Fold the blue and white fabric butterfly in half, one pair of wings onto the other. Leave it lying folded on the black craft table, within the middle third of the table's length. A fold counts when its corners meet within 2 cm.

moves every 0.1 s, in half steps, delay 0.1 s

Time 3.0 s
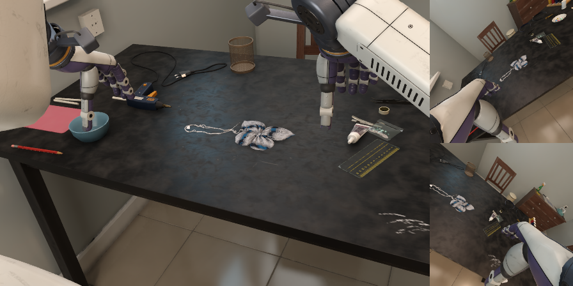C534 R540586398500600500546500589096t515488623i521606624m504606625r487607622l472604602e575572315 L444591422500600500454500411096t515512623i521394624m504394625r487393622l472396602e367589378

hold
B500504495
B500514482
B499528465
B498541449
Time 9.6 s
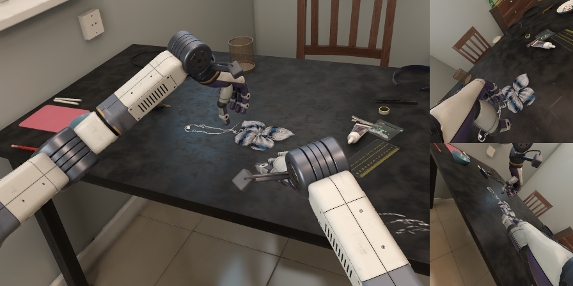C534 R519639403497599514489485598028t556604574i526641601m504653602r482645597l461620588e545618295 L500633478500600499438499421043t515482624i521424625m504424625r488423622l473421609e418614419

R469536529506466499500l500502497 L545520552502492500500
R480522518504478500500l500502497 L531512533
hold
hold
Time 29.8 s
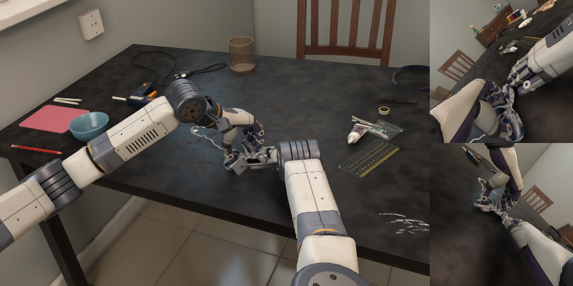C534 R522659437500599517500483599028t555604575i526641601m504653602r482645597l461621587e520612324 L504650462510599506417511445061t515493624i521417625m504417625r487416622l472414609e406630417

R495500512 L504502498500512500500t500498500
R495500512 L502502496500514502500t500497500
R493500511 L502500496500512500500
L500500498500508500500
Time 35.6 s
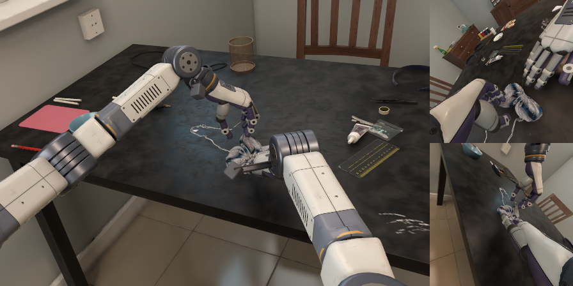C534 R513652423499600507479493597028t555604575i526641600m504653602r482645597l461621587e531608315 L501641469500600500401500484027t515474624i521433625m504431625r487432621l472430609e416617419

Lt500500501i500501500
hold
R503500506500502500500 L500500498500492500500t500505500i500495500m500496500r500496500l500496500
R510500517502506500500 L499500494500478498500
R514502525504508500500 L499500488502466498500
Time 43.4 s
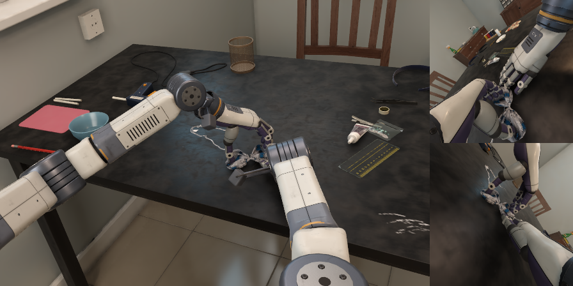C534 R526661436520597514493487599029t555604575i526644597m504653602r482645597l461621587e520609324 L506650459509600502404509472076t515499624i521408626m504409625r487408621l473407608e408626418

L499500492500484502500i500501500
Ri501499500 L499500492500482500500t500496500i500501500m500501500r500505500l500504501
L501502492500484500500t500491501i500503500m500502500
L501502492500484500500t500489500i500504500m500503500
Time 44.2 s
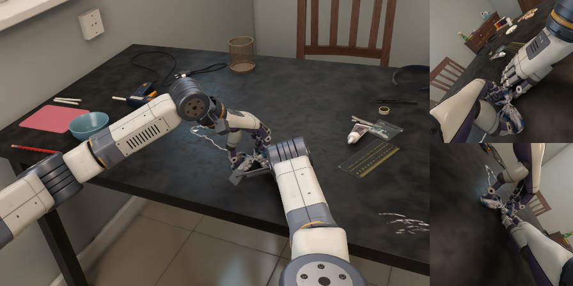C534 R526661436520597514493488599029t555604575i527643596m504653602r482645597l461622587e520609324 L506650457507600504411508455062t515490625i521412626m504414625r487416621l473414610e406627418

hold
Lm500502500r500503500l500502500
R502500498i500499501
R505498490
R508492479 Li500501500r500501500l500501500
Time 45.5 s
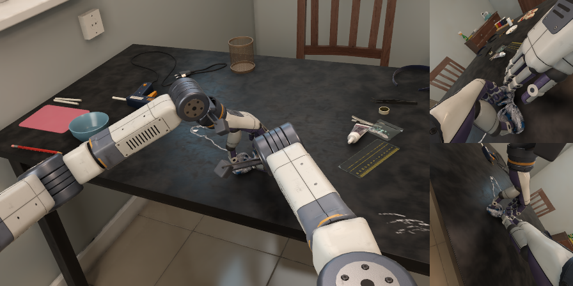C534 R518651426516598508491494599029t555604575i527644597m504653602r482645597l461622587e529601318 L506650457508600504411509455058t515489625i521415626m504417625r487421621l473420609e406627418

R491528505498500500500
R498526504
R500524502
R500518500
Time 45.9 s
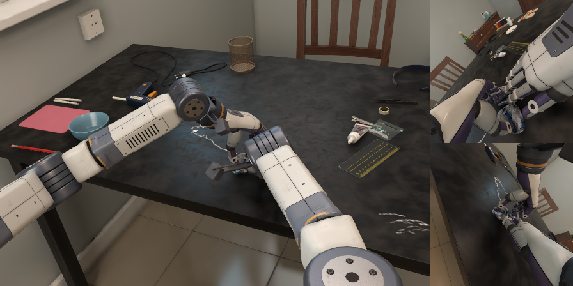C534 R515655428515599506491495600029t555604575i527644597m504653602r482645597l461622587e526603320 L506650457508600504411509455058t515489625i521415626m504417625r487421621l473420609e406626418

R500514500
R500512500
R500508500
hold
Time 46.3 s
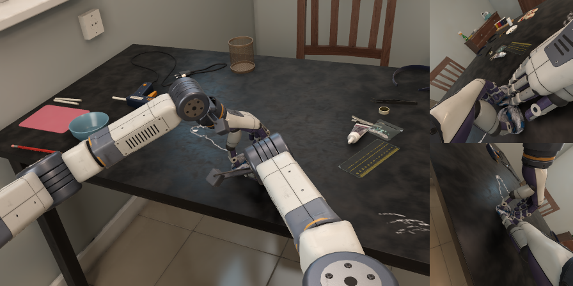C534 R515658428515599507491495599030t555604575i527644597m504654602r482645597l461622587e526604320 L506650457508600504411509455058t515489625i521415626m504417625r487421621l473420609e406626418

hold
Ri500499500
Rm501500501
hold
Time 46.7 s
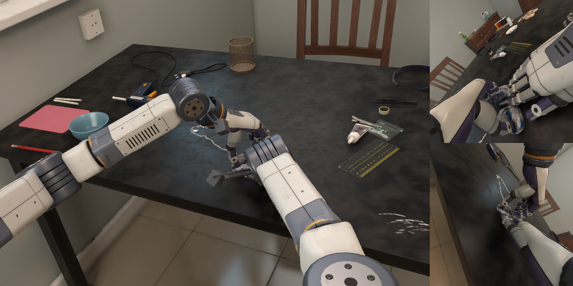C534 R515658428515599507491495599030t555604575i527643596m504654601r482645597l461622587e526605320 L506650457508600504411509455058t515489625i521415626m504417625r487421621l473420609e406626418

hold
R500502500m500499501
Ri500499501
Rm500499500
hold
Ri500499501
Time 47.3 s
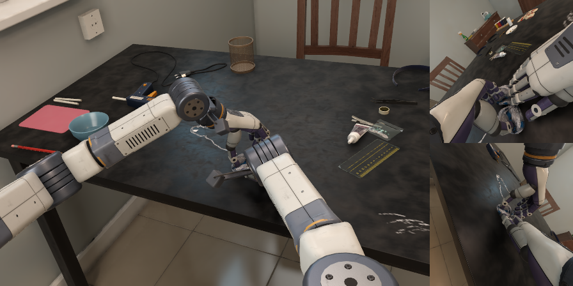C534 R515658428515599507491495599029t555604575i527643596m505654602r482645597l461622587e526605320 L506650457508600504411509455058t515489625i521415626m504417625r487421621l473420609e406626418

Rl499502497
R500498500i500499502
R500494500m499499501 L500498500i500501500r500498500l500498500
R500488498 L500494500t500501500m500499500r500495500l500496500
R500484498 L500490500r500495500l500495500
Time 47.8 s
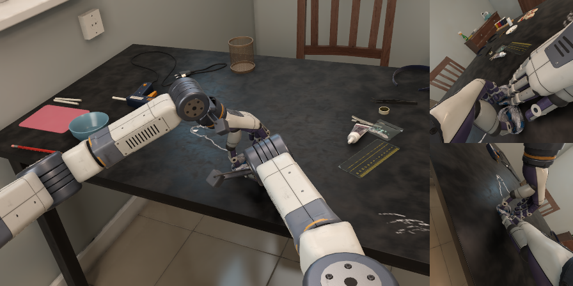C534 R515658428515599507491495599029t555604575i527643597m504653602r482645597l460622587e526604320 L506650457508600504411509455058t515489625i521415626m504417625r487420621l473418609e406626418

R500480496i501500500m500501500 L500486500l500496500
R501478492i500501499 L500482500
R502480484 L500476500r500499500
R502482476 L500468500
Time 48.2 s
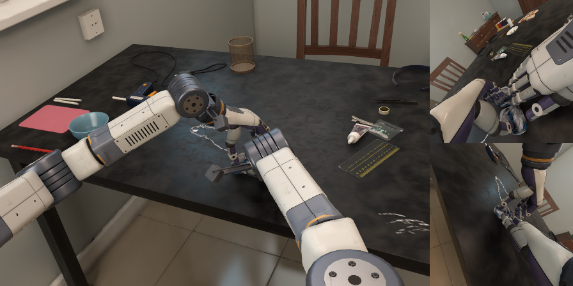C534 R515654426515599506491495599030t555604575i527643597m504654602r482645597l460622587e528602318 L506647457508600504411509455059t515490625i521416626m504417625r487416621l473413609e407625418

R503488470 L502464500
R503492466 L500460500
R503496472 L500468500
hold
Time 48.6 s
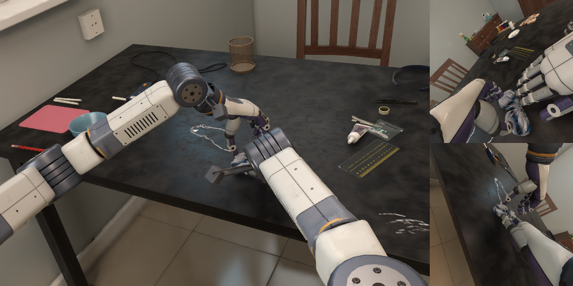C534 R515652421516599507491495599030t555604575i527643597m504654602r482645597l460622587e533601313 L506640457508600504411509455059t515490625i521416626m504417625r487416621l473413609e408622419

hold
hold
hold
R529502517502496498500 L497500510495504514500
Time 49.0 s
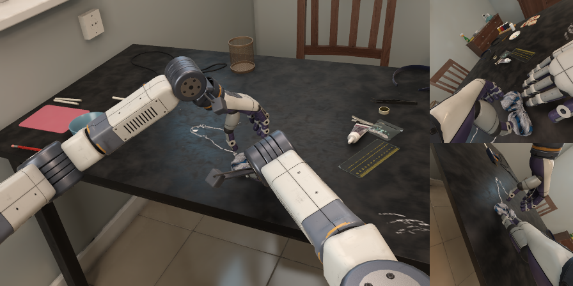C534 R515651420515599506491495599030t555604575i527643597m504654602r482645597l460622587e534600313 L506639457508600504411509455059t515490625i521416626m504417625r487416621l473413609e408622419

R557504534504492496500 L494502520490510525500
R574508547506488497500 L496506526487516529500
R572512551508486497500 L494516524487518529500
R556514547511486495500 L494520522489518527500
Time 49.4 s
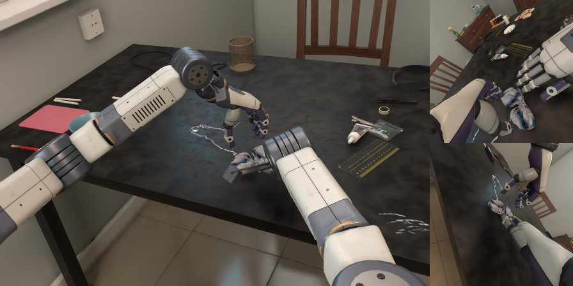C534 R524652425517598509487493599030t555604575i527643597m504654602r482645597l460622587e531603315 L505639460495600498409495460059t515490625i521416626m504417625r487416621l473413609e415617419

R540518540509490495500 L497524516492516523500
R522520526 L501526508495510516500
R509520515 L502526502
R499516506 L500524500
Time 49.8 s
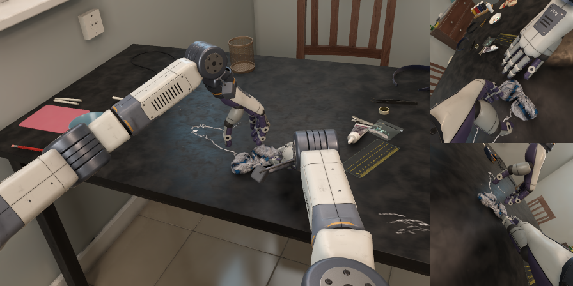C534 R533656433518597515480489597030t555604575i527643597m504654602r482645597l460622587e523608322 L503644463479597493407477471059t515490625i521416626m504416625r487416621l473413609e426612417

R498514504 L498518500
R498516502 L500510500
R498518502 L500504502
R498516500
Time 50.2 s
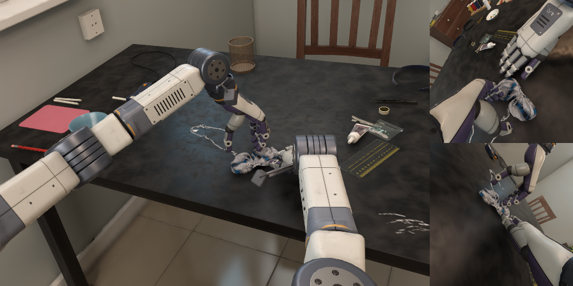C534 R533659434518597515480489597030t555604575i527643597m504654602r482645597l460622587e522610323 L503647463478597493407477471059t515490625i521416626m504416625r487416621l473413609e425613417

R500512500 L500500500
hold
hold
hold
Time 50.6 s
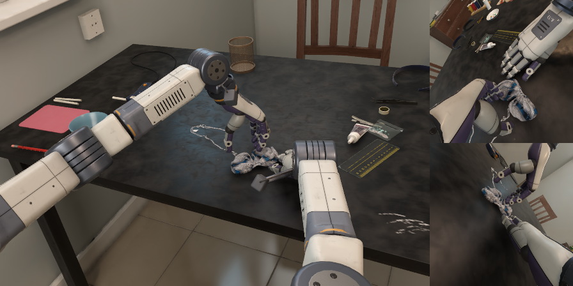C534 R532661434518597516480488597030t555604575i527644596m504654602r482645597l460622587e521611323 L503647463478597493407477471059t515490625i521416626m504416625r487416621l473413609e425613417

L500502500
L500504500500502500500
L504504500500506500500
L510502501500512500500
L514500501500514500500
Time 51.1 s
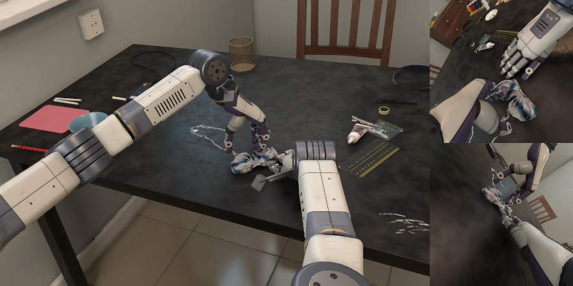C534 R532661434518597516480488597030t555604575i526644596m504654602r482645597l460622587e521611323 L504648463478597493406477473059t515490625i521416626m504417625r487416621l473413609e426613416

Ri501499501 L514500499500516500500
L512500499500516500500
L510500499500516500500
L512498499500516500500
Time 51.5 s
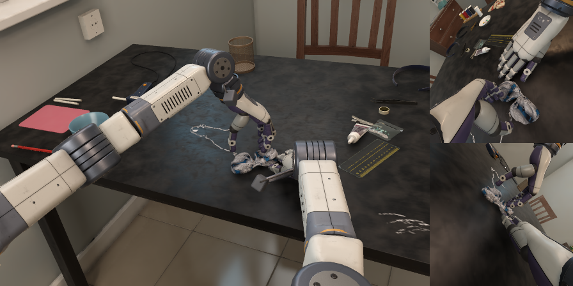C534 R532661434518597516480488597030t555604575i527644597m504654602r482645597l460622587e521611323 L506648463478597496404477485059t515490625i521416626m504417625r487416621l473413609e431611415

L510498499502514500500
L508500499
Ri500499501 L502500500500504500500
L500500500
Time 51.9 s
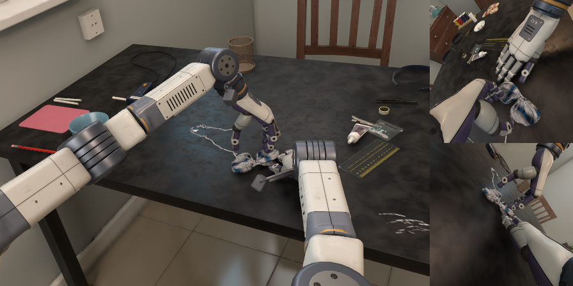C534 R533661434518597516480488597030t555604575i527644597m504654602r482645597l460622587e521611323 L508648463477597498403477491059t515490625i521416626m504417625r487416621l473413609e434609414

hold
hold
L502500500500502500500
L506500499
L508500499500504500500
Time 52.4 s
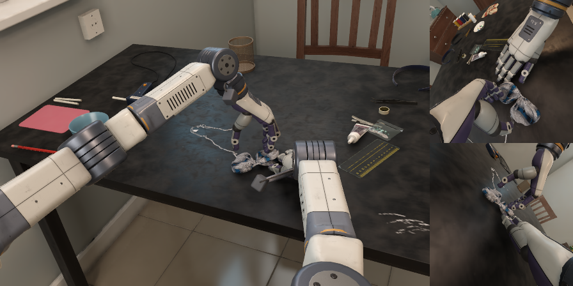C534 R532661434518597516480488597030t555604575i527643597m504654602r482645597l460622587e521611323 L508648463477597498403477492059t515490625i521416626m504417625r487416621l473413609e434609413

L506500497500504500500
L502500498500504500500
hold
hold
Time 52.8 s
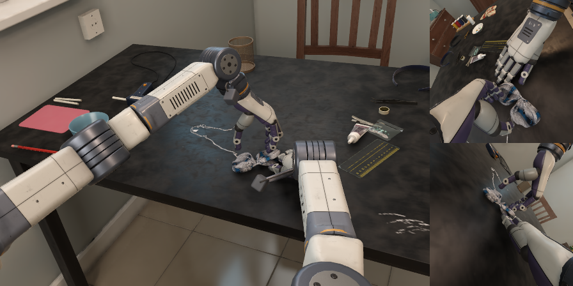C534 R532661434518597516480488597030t555604575i527643597m504654602r482645597l460622587e521611323 L509648462477597499403477494059t515490625i521416626m504416625r487416621l473413609e435608413

hold
R502500496 L502500500
R503500492 L502496500
R507498485500500500500 L500490500
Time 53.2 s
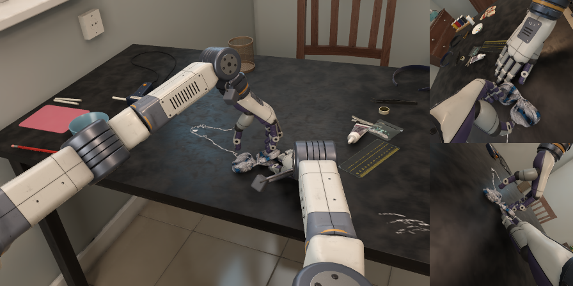C534 R533661434518597516480488597030t555604575i527643597m504654602r482645597l460622587e522611322 L509647462477597498403477494059t515490625i521416626m504416625r487416621l473413609e436608413

R512496479 L498482500500500498500
R515490471e539490468 L496474500501496494500
R518484463e546486460 L490464497501492488500
R522472458i500501499e551478455 L478454494502484482500
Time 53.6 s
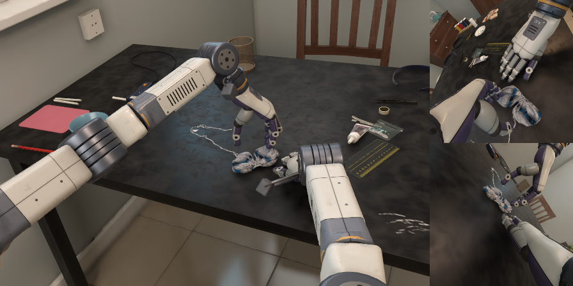C534 R535660429518597516480488597029t555604575i527643597m504654602r482645597l460622587e527611318 L509644462480598498402480493059t515490625i521416626m504416625r487416621l473413609e434608413

R522466458 L469450493502480478500e413526530
R515474471 L474464496502484484500
L486484497
hold
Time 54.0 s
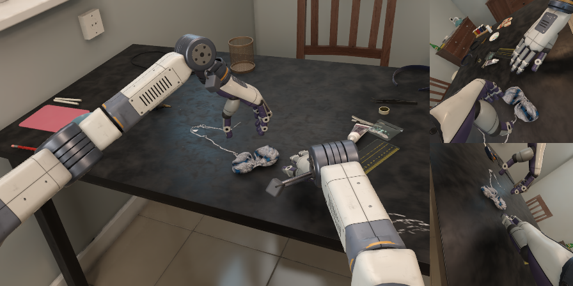C534 R538654423518597516479488597030t555604575i527644597m504654602r482645597l460622587e536606310 L504635461492600499402492482059t515490625i521416626m504416625r487416621l473413609e420612419

hold
hold
R473502487502508500500 L487492511502486502500
R448508475504516500500 L476488522503472506500
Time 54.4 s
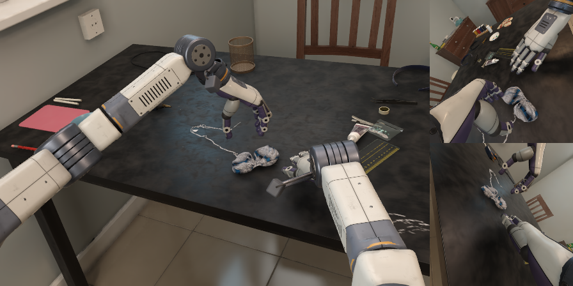C534 R538654423518597516480488597030t555604575i527644597m504654602r482645597l460622587e536606310 L504636461491600498402491482059t515490625i521416626m504416625r487416621l473413609e420612419

R423512467506520499500 L467486529503462508500
R413512468506522499500 L467488527503462508500
R404518473504524500500 L467490529503462508500
R405522481504526500500 L467492529503462508500
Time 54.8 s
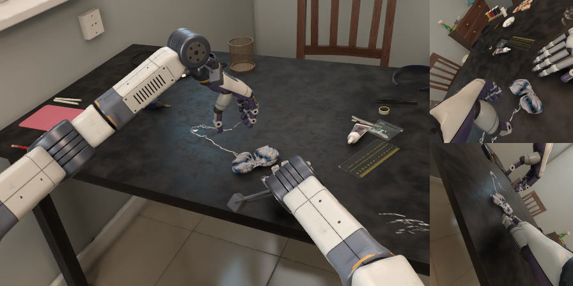C534 R521657416521596516496484599030t555604575i527644597m504654602r482645597l460622587e539605306 L497633467486599498412486455059t515490625i521416626m504416625r487416621l473413609e416610420

R412524494504524500500 L467494529503462508500
R425522503504522500500 L467496529505464507500
R449520513502518500500 L467498529505464507500
R470514521502514500500 L467502529503462508500
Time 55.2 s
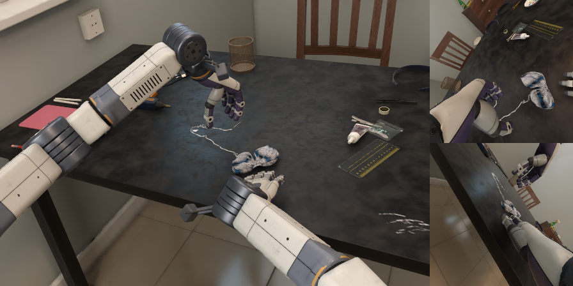C534 R506662415524596516511481598030t555604575i527644597m504654602r482645597l460622587e534610312 L490632473482598496427484434059t515490625i521416626m504416625r487416621l473413609e414609420

R488508523500508500500 L467504527503462508500
R498502522 L467508527503462508500
R504500522 L467510529505462509500
R506500525i500499501e485510513 L467514529503462508500
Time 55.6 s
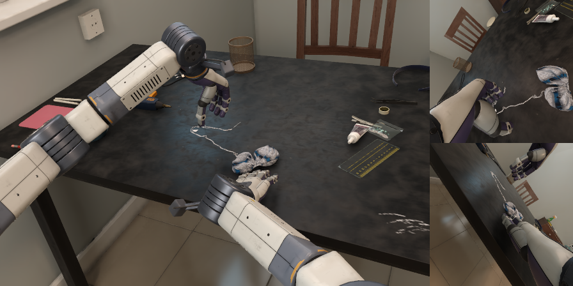C534 R505662419524596515514481597030t555604575i527644596m504654602r482645597l460622587e530611315 L484633477479597493445482419059t515490625i521416626m504416625r487416621l473413609e414608420

R506500525e483516514 L469518529503464508500
R506500525e483518512 L467520529503464508500
R508500525i500499501 L467520529505462509500
R508502527 L465522529505462509500
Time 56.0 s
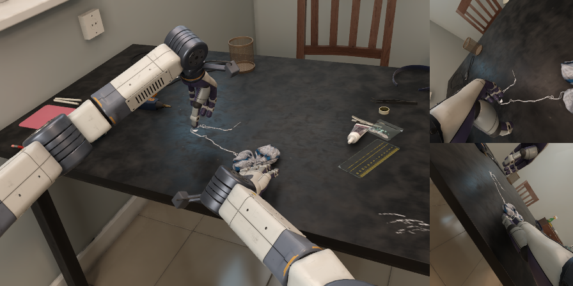C534 R506662425524596515514481597030t555604575i527644596m504654602r482645597l460622587e526614318 L477637484475596489471482406059t515490625i521416626m504416625r487416621l473413609e416608420

R507500529 L467524529503462508500
R508502527 L469524527503466508500
R504500518 L480516518503476506500
hold
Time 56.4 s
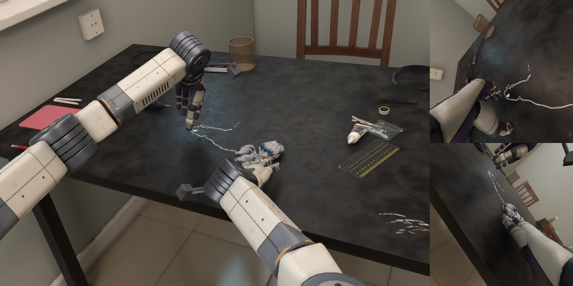C534 R507663430524596515514481597030t555604575i527644596m504654602r482645597l460622587e523614321 L471641488473595485493483402059t515490625i521416626m504416625r487416621l473413609e419607419

hold
hold
Ri500499501 L500502500
R501502506 L498512502e496496504
R502502516i500499502 L496528502e492506503
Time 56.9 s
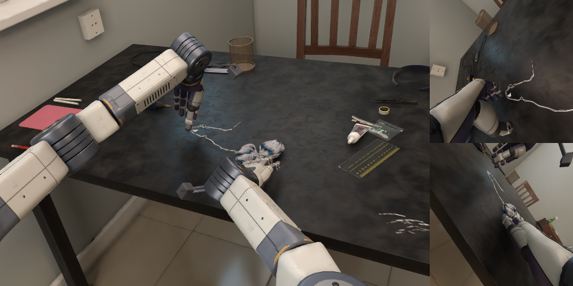C534 R507662430524596515514481597030t555604575i527643597m504654602r482645597l460622587e522614322 L471641489473595486495484401059t515490625i521416626m504416625r487416621l473413609e420607419

R506502525 L496536504
R507500529 L498536502
R509500531i501500500 L500528502
R507502533 L500520500
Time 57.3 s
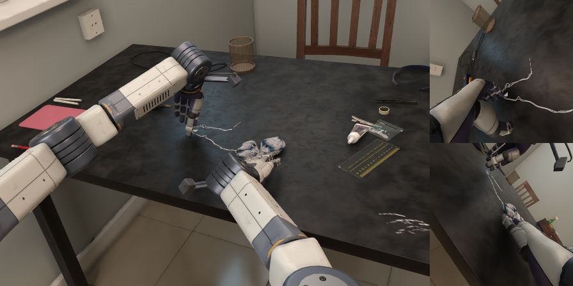C534 R508662435524596515514481597030t555604575i526644597m504654602r482645597l460622587e517613325 L470648489473595486495484401059t515490625i521416626m504416625r487416621l473413609e418610419

R507502531 L500514500
R505500529 L500510500
R508500523i501500500 L498508500498508500500
R506502521i500500499 L494508499498524500500
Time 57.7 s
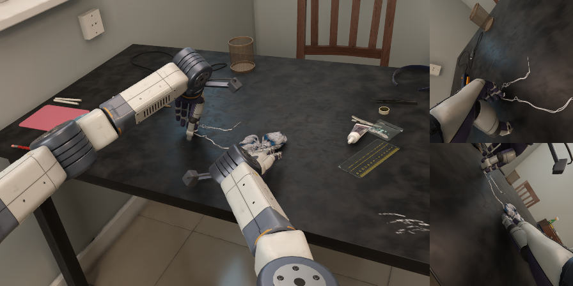C534 R510662440524596515514481597030t555604575i527644596m504654602r482645597l460622587e511613329 L470649489473595486495484401059t515490625i521416625m504416625r487416621l473413609e418611419

R503502514i499499501 L492506501498528500500
Li501500500
L498506500498506502500
Ri500499501
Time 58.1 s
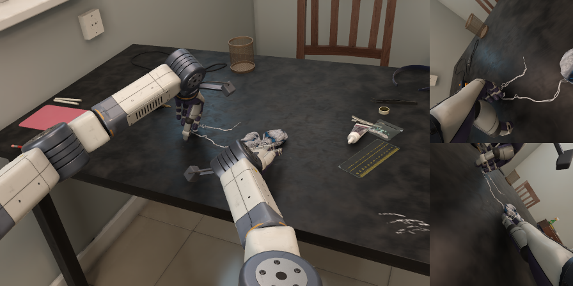C534 R510662443524596515514481597030t555604575i526644596m504654602r482645597l460622587e508613330 L469650489472595490481484403059t515490625i520417625m504416625r487416621l473413609e413612420

hold
Li501500500
hold
R502502498 L498506500498508500500
R501502492 L494506501498524500500i502500500
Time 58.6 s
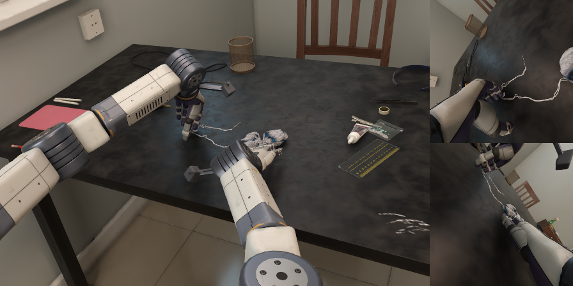C534 R510662443524596515514481597030t555604575i526644597m504654602r482645597l460622587e508613330 L469650489471595490481484403059t515490625i521416625m504416625r487416621l473413609e413612420

R500500484 L490506503498536500500
R498496474 L488506503498542502500
R499488464 L490506503498542502500
R498482454 L490506503498542502500
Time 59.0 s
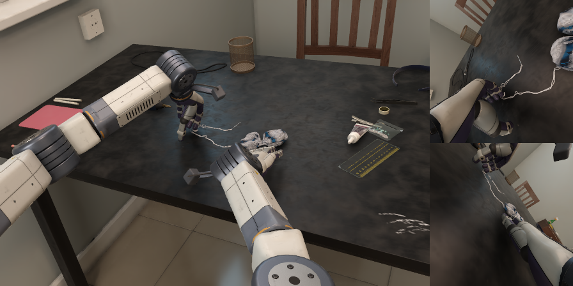C534 R510662439524596515514481597030t555604575i526643597m504654602r482645597l460622587e515613326 L467650490470595497459484410059t515490625i522416625m504416625r487416621l473413609e406613421

R497472445e560482463 L491506505498542500500i500500501
R498464436e564476456 L489508507498542500500
R497454429e563472454 L491508507498542500500
R497448427e557474453 L489508507498542502500
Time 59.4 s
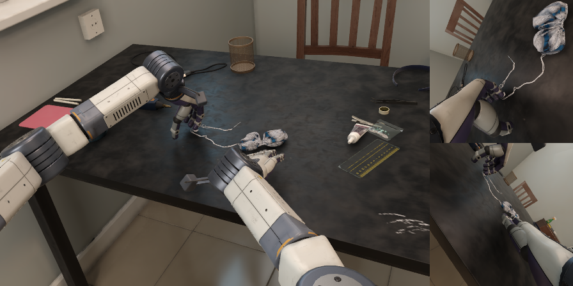C534 R510657429525596516514481597030t555604575i526643597m504654602r482645597l460622587e525611320 L466649492470595504439484423058t515490625i521417626m504416625r487416621l473413609e401614421

R497444427e553468453 L491508509498542502500i501499500
R497442429 L491508509498542502500i501499500
R496446433 L493508509498542502500
R498448440 L493508511500542502500
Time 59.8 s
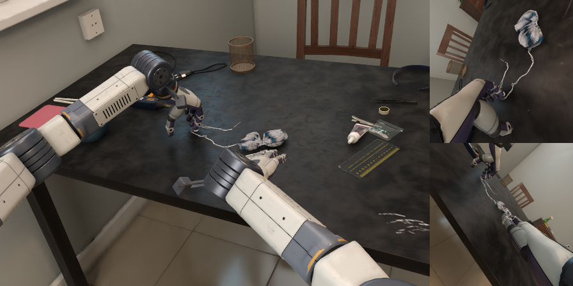C534 R509645413525596516514480597030t555604575i526643597m504654602r482645597l460622587e537604309 L464649494473595513418484445059t515490625i521416626m504416625r487416621l473413609e398614422

R497458449 L495508510500542502500
R498464460 L495508512500542502500
R499476472 L495508512498542502500
R500484482 L497508512498542502500i501500500
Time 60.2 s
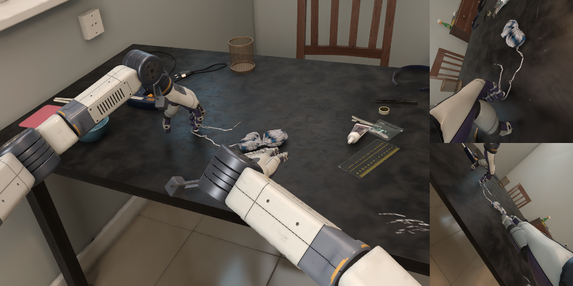C534 R509637404524596516514481597030t555604575i526643597m504654602r482645597l460622587e541601304 L463649496477595520407484467059t515490625i521416626m504416625r487416621l473413609e398614422

R501490492 L497508508498534502500
R500496498
hold
L500508500i501500500
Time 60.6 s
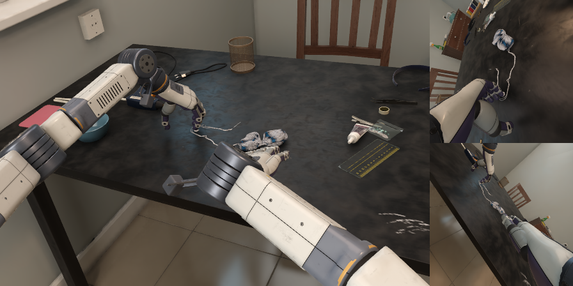C534 R509635401524596515514481597030t555604575i526643597m504654602r482645597l460622587e542600302 L463649498482595524402485488059t515490625i521416625m504416625r487416621l473413609e401613422

hold
hold
Li501500500
hold
hold
R500500502
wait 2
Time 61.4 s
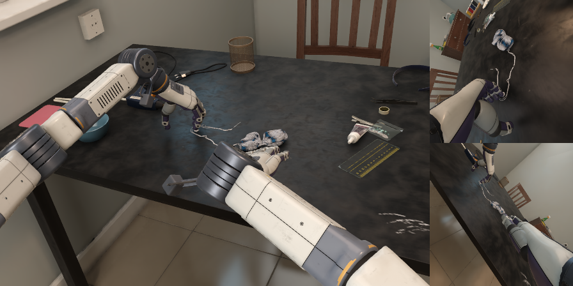C534 R509635401524596515514481597030t555604575i526643597m504654602r482645597l460622587e542600302 L463650498482595524402485488059t515490625i521416625m504416625r487416621l473413609e401613422

L498496500t500512500i502487500m500488500r500488500l500492498
R500502502 L498482500t500522498i502478499m500478500r500481500l500485494
L498464498i501476497m500480500e498478502
L499450494i499492499r500492500l500492496e496474504
L494438483496490496500i499498500r500495500l499494497e478476504
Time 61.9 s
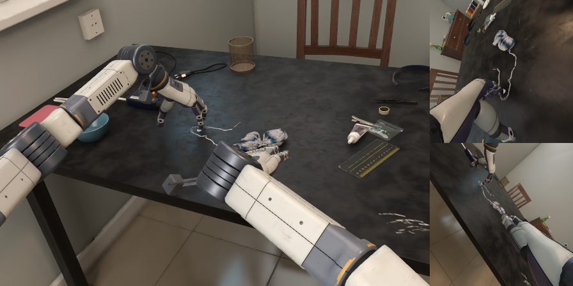C534 R509635402524596515514481597030t555604575i526643597m504654602r482645597l460622587e542600303 L463645497481595524402484488096t515510623i522393624m504395626r487398622l473402605e401609422

L491430471493480491500i499501501r500496500l499495497e464484503
L482424454491474489500
L478422440491474487500
L473426427491474487500
